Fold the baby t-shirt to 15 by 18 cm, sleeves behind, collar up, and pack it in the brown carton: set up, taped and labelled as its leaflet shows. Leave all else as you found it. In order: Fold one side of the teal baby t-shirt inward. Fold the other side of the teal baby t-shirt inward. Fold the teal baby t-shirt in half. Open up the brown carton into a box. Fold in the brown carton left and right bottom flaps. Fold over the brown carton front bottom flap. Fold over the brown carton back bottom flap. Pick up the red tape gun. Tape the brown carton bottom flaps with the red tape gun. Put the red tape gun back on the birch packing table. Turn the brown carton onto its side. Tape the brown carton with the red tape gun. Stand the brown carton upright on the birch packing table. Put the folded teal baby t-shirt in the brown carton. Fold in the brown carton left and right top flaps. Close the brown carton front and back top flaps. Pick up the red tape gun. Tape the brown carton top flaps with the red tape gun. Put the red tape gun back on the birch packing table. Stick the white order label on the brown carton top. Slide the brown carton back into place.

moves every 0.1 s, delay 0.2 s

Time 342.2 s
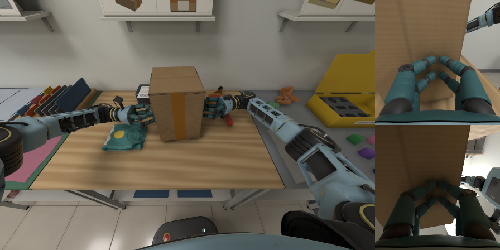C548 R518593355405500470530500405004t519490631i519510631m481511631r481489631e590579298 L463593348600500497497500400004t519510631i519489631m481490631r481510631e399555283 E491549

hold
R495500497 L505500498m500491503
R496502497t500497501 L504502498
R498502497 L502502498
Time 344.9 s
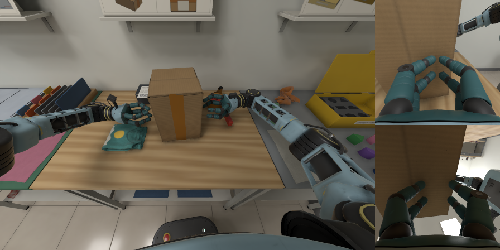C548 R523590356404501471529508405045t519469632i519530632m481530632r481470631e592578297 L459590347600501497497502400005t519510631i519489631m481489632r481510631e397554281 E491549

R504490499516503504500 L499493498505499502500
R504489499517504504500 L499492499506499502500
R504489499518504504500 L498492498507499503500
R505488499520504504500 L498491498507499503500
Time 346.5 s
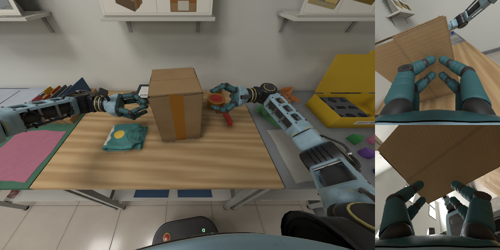C548 R529579358401503487509586449050t519467631i519533631m481533631r481467631e599583290 L457580347599513503499534406005t519510631i519489631m481489632r481510631e390544274 E491549

R504496501525497499500 L499490498508499503500
R504497501525497499500 L500490498508499503500
R503497501525496499500 L500490499508499503500
R503497501526496498500 L500491499509499503500
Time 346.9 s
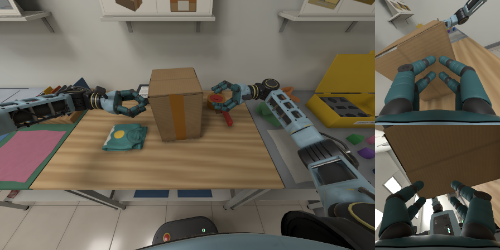C548 R530579358401508485512596475050t519467631i519533631m481533631r481467631e598582291 L457577347599516506499542409005t519510631i519489631m481489632r481510631e389542272 E491549

R503497501526497498500 L500491498509499503500
R504497501525497499500 L500491498509499504500
R504498501525497499500 L500491498508499504500
R504498502525497499500 L500490499507501505500
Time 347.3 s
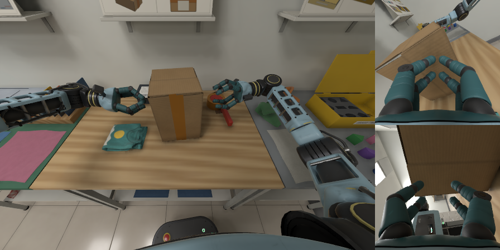C548 R532578359402515484514599504050t519467631i519533631m481533631r481467631e597581293 L457574347598519509498551414005t519510631i519489631m481489632r481510631e387540270 E491549

R504498502525497499500 L500491499506502505500
R504498502525497499500 L500490499506503505500
R504498501525496499500 L501490499506503505500
R504498501525495498500 L501490499506503506500
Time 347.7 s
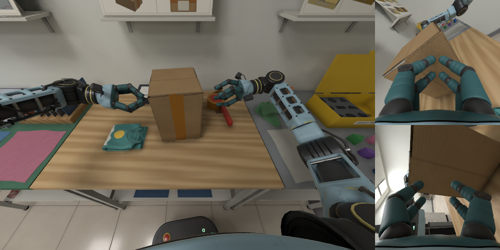C548 R533578360403520486515594532050t519467631i519533631m481533631r481467631e597581293 L457571347597523510495558418005t519510631i519489631m481489632r481510631e387538269 E491549

R504498501525494498500 L501490499506504506500
R504499502524492497500e498490507 L501489499506504506500
R504500502523490496500e497487509 L501489499506504506500
R504501502522489495500 L501489499507503506500
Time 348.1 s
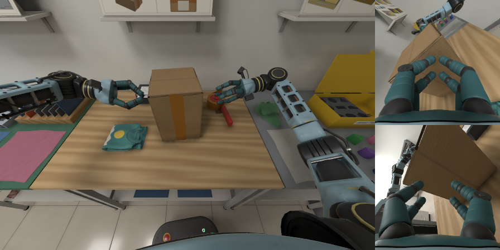C548 R534577361404526487514580558050t519467631i519533631m481533631r481467631e596580294 L457568347596528509489563423005t519510631i519489631m481489632r481510631e387536269 E491549

R504501502522489495500 L501489499507503506500
R504502502522489495500 L501489499506503505500
R504501503521489495500 L501490499506503505500
R503501502515492496500 L501493499
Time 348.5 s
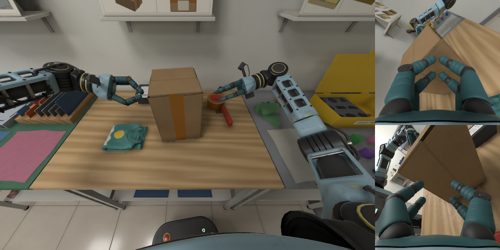C548 R536578362407534484509562578050t519467631i519533631m481533631r481467631e595576296 L457565347594534507481567428005t519510631i519489631m481489632r481510631e388533269 E491549

hold
L500498499501501501500
hold
hold
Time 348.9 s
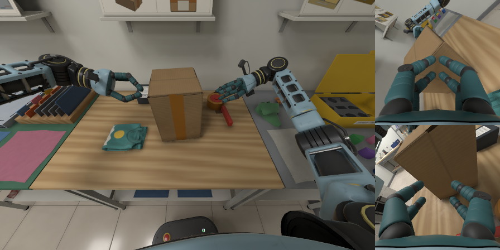C548 R537579363411541482504546589050t519467631i519533631m481533631r481467631e594574299 L458563347592538507477570432005t519510631i519489631m481489632r481510631e389531269 E491549

hold
R501501499507496499500 L501496498502501502500
R503502501514493497500 L501493498504502503500
R504503502520490496500 L502490499505503505500
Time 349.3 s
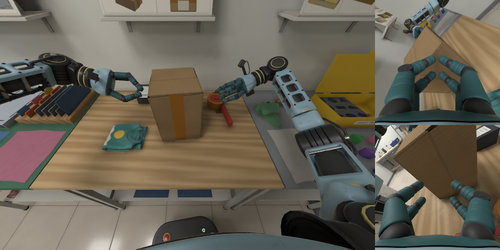C548 R537579363411541482503546589050t519467631i519533631m481533631r481467631e594574299 L457563347592538506476570433005t519510631i519489631m481489632r481510631e389531269 E491549

R504504503522489496500 L502490499506503505500
R504504503522488495500 L502490499506503506500
R504505502522488495500 L502490499506503506500
R504504502522488495500 L502490499506504506500
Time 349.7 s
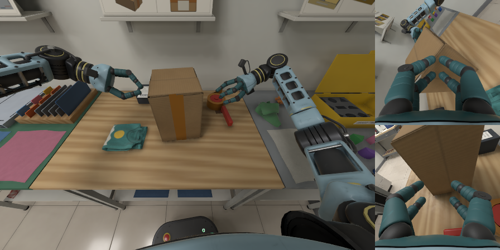C548 R538580364415549482495526596050t519467631i519533631m481533631r481467631e593573300 L458560347590542506470572437005t519510631i519489631m481489632r481510631e390529269 E491549

R504505502523488495500 L502490499506504506500
R505505503523489495500 L503490499506504506500
R505506503522489495500 L503491499506503506500
R505505503522489495500 L503491499507503506500
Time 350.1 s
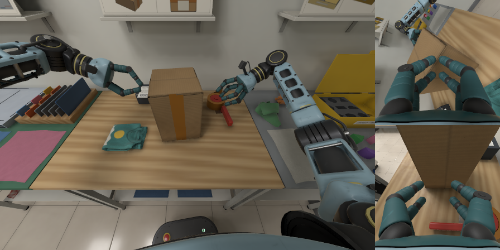C548 R540582365420558484482502598050t519467631i519533631m481533631r481467631e592572301 L459557347588548505463574444005t519510631i519489631m481489632r481510631e392526269 E491549

R505505503522488495500 L503491499506503505500
R505505503520486494500 L503492499506504505500
R505506504517484492500 L504492499506504506500
R504506504514482490500 L504493500506503506500
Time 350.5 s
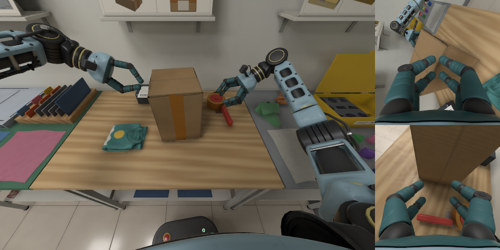C548 R542584367425565490469480593050t519467631i519533631m481533631r481467631e593571300 L459555347584553506456575450005t519510631i519489631m481489632r481510631e393524269 E491549

R504505505513481489500 L503493500507503506500
R504505504513481489500 L503494500506503505500
R505505504513481489500 L503494499506504506500
R505506504513481489500 L504495499506504506500
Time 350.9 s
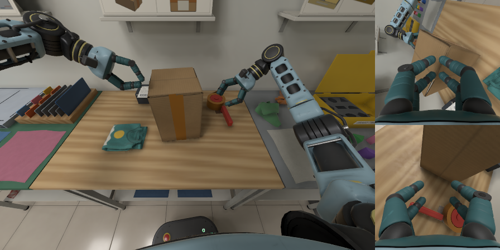C548 R543587369435575487449469580050t519467631i519533631m481533631r481467631e591568302 L461553347581558506449575457005t519510631i519489631m481489632r481510631e395522270 E491549

R506507504512481489500 L504496499506503506500
R505508505513481489500 L504497499507503506500
R505509505513481488500 L504497499506503505500
R505509505513481488500 L505498499506504505500
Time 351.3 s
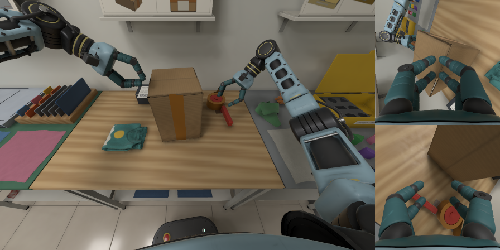C548 R545589370447584485430467563050t519467631i519533631m481533631r481467631e587565305 L462551348577563507443574465005t519510631i519489631m481489632r481510631e397519270 E491549

R506509505513481488500 L506498499506504505500
R506510505513481489500 L509499500506505505500
R506511505513481489500 L512499501506505505500
R506512506512481489500 L515500501505506505500
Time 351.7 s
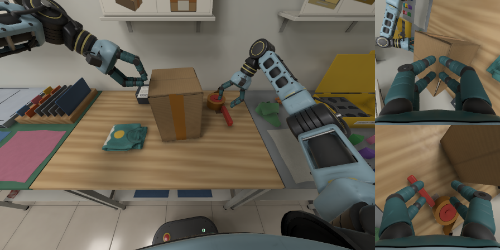C548 R548593373462592488414469541050t519467631i519533631m481533631r481467631e585563307 L463551348574567508437573472005t519510631i519489631m481489632r481510631e398518270 E491549

R506514507512481489500e500496501 L517500501505505505500
R506515507511481488500e499497501 L518501501505506505500
R506516508510482487500 L517501501505505504500
R507517508508483487500 L515501501505505504500
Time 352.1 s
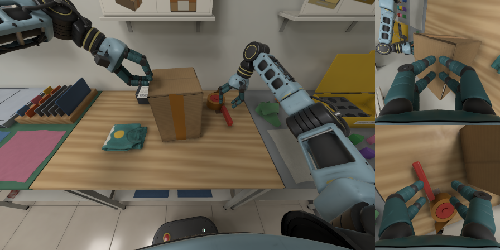C548 R550597375475597494404477517050t519467631i519533631m481533631r481467631e585563307 L468551349570571508432570481005t519510631i519489631m481489632r481510631e401516272 E491549

R506520509507485487500 L511501500505504504500
R505522509506486487500 L507501500504504503500
R503524508506488488500 L504502499503503502500
R502526507504491491500 L501504499
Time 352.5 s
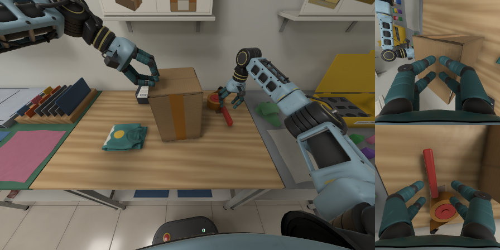C548 R552603378490600500401490497050t519467631i519533631m481533631r481467631e584562307 L473552349567573508427568488005t519510631i519489631m481489632r481510631e405515274 E491549

R500528505 L500507499501501501500
R500528503 L500510499
R499527501 L500511498
R500524500 L500511498
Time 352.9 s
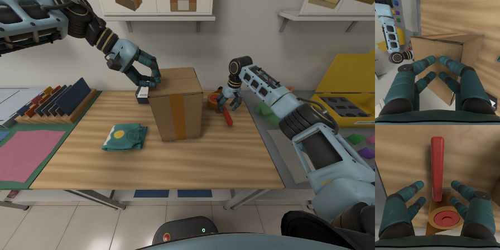C548 R553612381499600503401500487050t519467631i519533631m481533631r481467631e581564308 L473553349567574508426567491005t519510631i519489631m481489632r481510631e405515275 E491549

R500520499 L500509498
R500513498
L500504499
hold
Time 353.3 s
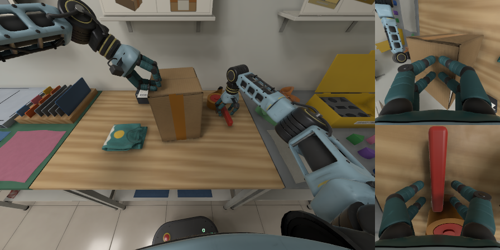C548 R553620382500600503401500487050t519467631i519533631m481533631r481467631e580567308 L473556349566574508426567492004t518509630i519489631m481489632r481509630e405516275 E491549

R500500499 Lt500504502r500503502
Lr500504502
Lt500505502r500505502
Rt500505500i500495500m500495500r500505500 Lt500506502r500506502
hold
Rt500506500i500495500m500495500r500505500 Lt500507502r500507502
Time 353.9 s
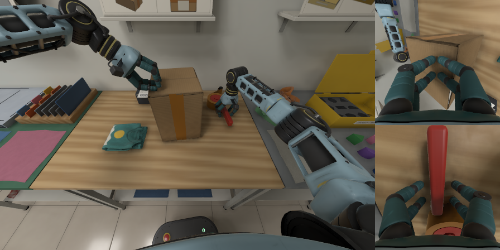C548 R553621382500600503401500487050t519467631i519533631m481533631r481467631e580568308 L473557350566574508426567492002t518507630i519489631m481489632r481507630e405516275 E491549

Rt500506500i500495500m500495500r500505500 Lr500507503
Rt500506500i500495500m500495500r500505500 Lt500507503r500507503
Rt500506500i500495500m500495500r500505500 Lt500507503r500507503
Rt500506500i500495500m500495500r500505500 L500503499t500508503r500508503
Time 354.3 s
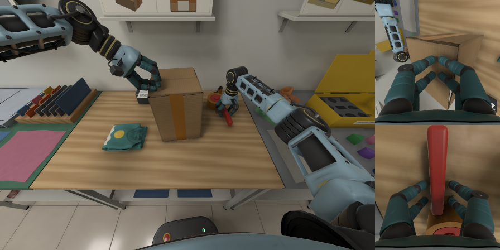C548 R553621382500600503401500487036t519475632i519527631m481527631r481473631e580568308 L473556350566574508426567492003t518508630i519489631m481489632r481508630e405516275 E491549

Rt500506500i500495500m500495500r500505500
Rt500506500i500495500m500495500r500505500
Rt500506500i500495500m500495500r500505500 Lt500508503r500508503
Rt500501499i500495500m500495500r500505500 Lt500509503
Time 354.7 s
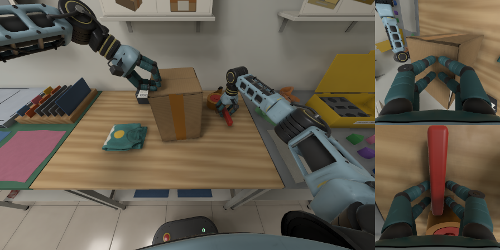C548 R553621382500600503401500487023t519482632i519521631m481522631r481479631e580568308 L473556350566574508426567492004t518509631i519489631m481489632r481509631e405516275 E491549

Ri500501500m500495500r500505500 Lr500509503
Rm500501500r500505500
Rt500512496i500485495m500486495r500515494
Rt500522491i500470486m500471486r500529485 Lr500509503
Rt500527486i500460476m500461476r500538475 Lt501509503
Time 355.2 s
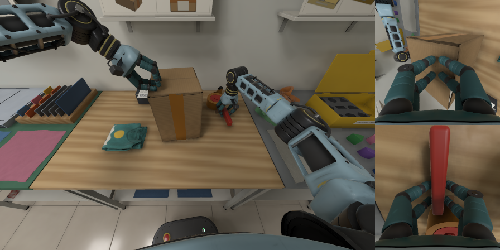C548 R553621382500600504401500487021t519483631i519520631m481519631r481483632e580568308 L473556350566574508426567492004t518509631i519489631m481489632r481509631e405516275 E491549

Rm500462476 Lt501510503
Lr500510503
hold
hold
Lt500510502
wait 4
Lt500509503
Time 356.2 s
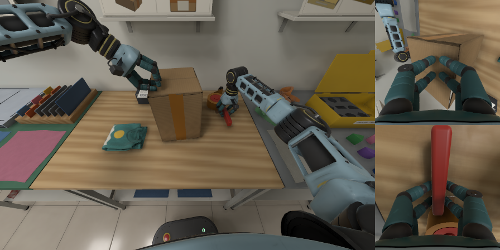C548 R553621382500600503401500487015t519487630i519518631m481517631r481485631e580568308 L473556350566574508426567492006t519511631i519489631m481489632r481510631e405516275 E491549

hold
Lr500510502
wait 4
R499499500 Lr500509503
hold
hold
Lt500509503
Lt500509504
hold
hold
Lt500509503r500509503
R499497499
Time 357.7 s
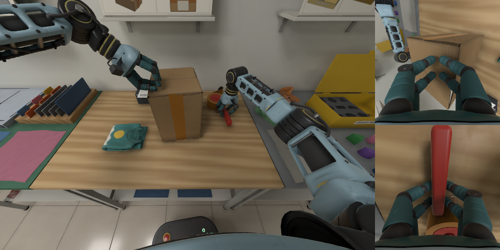C548 R553621382500600503401500487015t519487630i519518631m481517631r481485631e580568308 L473556350566574508426567492005t518510632i519489631m481489632r481511631e405516275 E491549

R499493498
R500489497
R500485497
R501483496
R501481496 Lr500508503
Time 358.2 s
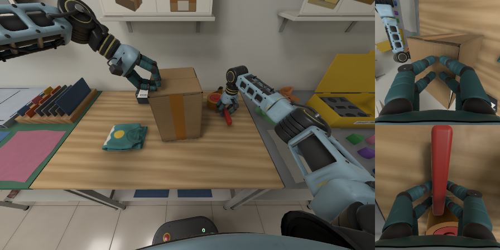C548 R553620382500600503401500487015t519487630i519518631m481517631r481485631e580568308 L473556350566574508426567492005t518510632i519489631m481489632r481511631e405516275 E491549

R501478494
R501477493501500501500 Lt501509502
R500474492500501502500
R499473492499501503500 Lr500508503
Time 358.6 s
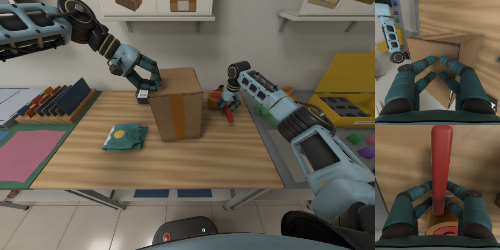C548 R554614380500600503401500487015t519487630i519518631m481517631r481485631e582566308 L473556349566574508426567492005t518510632i519489631m481489632r481511631e405516275 E491549

R499470490498502504500 Lt500509502
R499468488498503505500
R499466486498503506500
R499465485497503506500
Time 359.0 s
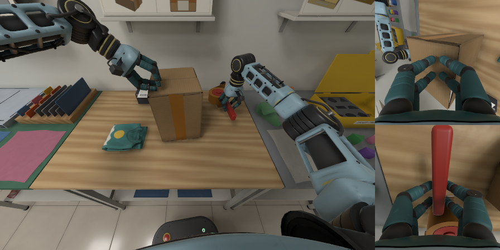C548 R554606378498600501401498488015t519487630i519518631m481517631r481485631e584564307 L473556350566574508426567491005t519510631i519489631m481489632r481510631e405516275 E491549

R499463483497503506500e510488497
R498462482497503506500e512484496
R498461481497504506500i500461475r500536476e514480495
R497461480496504507500e514476495
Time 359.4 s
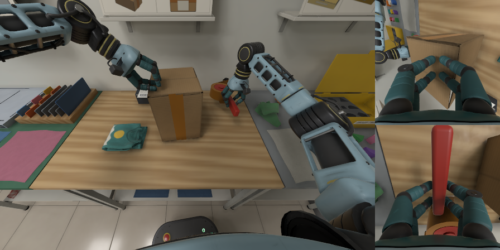C548 R553595373492600497401491492015t519487630i519518631m481517631r481485631e587561306 L473556350566574508426567491005t519510631i519489631m481489632r481510631e404516275 E491549

R496459480495505508500e512476495 Lt500509503
R493457480494505510500e510473495 Le501502502
R491454480493506512500e508472495
R488453481492507513500e506474494
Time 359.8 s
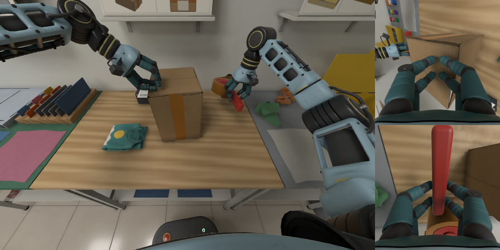C548 R552583367485599493401484497015t519487630i519518631m481517631r481485631e591554305 L473556350566574508426567491005t519510631i519489631m481489632r481510631e404516275 E491549

R487452481492508514500e504476496
R486452481492508514500e504478495
R486452481492507513500e501482497
R486453481491507513500e499486498
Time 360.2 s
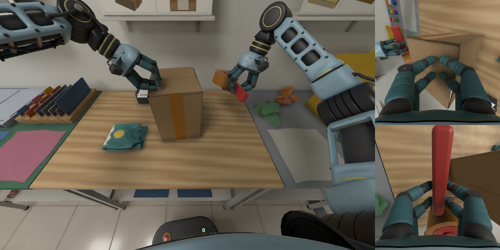C548 R549568361471595486404472506015t519487630i519518631m481517631r481485631e593545303 L473556350566574508426567491005t519510631i519489631m481489632r481510631e405516275 E491549

R486454482491507513500e498488499
R486456483491508514500
R486457484492508514500
R486459484492508513500
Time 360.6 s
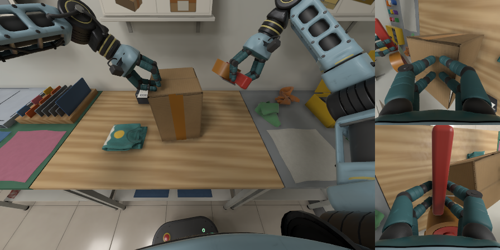C548 R544554354457588480410460517015t519487630i519518631m481517631r481485631e594541303 L473556350566574508426567492005t519510631i519489631m481489632r481510631e405516275 E491549

R486461485492507513500
R487463486492507513500
R490471489494506511500 Lt499509503
R494482493
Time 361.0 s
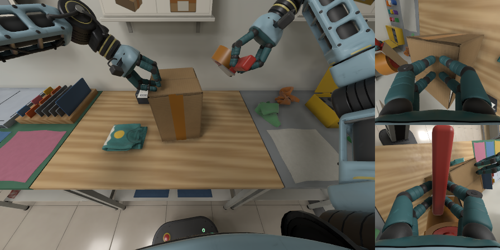C548 R539541349442578476419449530015t519487630i519518631m481517631r481485631e594539302 L473556350566574508426567492005t519510631i519489631m481489632r481510631e405516275 E491549

hold
R498497499500500502500
R499498499
hold
